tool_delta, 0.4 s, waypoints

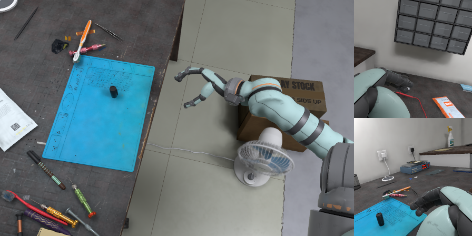R 70 702 426, -80 57 -18, -28 -9 96, 63, tips 13 2 104, 18 78 105, 3 77 105. L -222 558 -66, -21 56 80, 97 3 23, 81, tips 13 10 103, 18 -89 104, 3 -89 105. Camera 1591, 7 89 45, 100 -8 0

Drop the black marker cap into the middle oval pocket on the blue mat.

R514588626487507520501t500499500i500500500m500500500 L500500500500500500500
